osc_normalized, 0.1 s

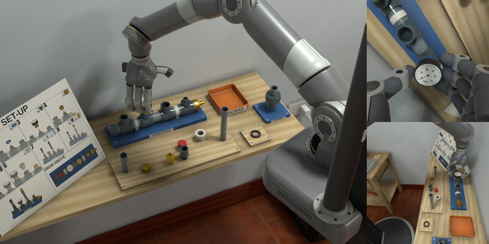R 735 114 114, 1 0 -100, -59 81 0, 46, tips 0 -35 176, 30 30 178, 0 34 178, -30 30 178. Base. Camera -484 941 1395, 56 -46 -68, -64 -77 -1

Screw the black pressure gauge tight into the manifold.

[-0.001, -0.003, 0.002, -0.001, 0.000, -0.035, 0.62, 0.000, 0.023, -0.010, 0.000, -0.011, -0.003, 0.000, -0.013, -0.003, 0.000, -0.014, -0.001, 0.000, 0.000, 0.000]
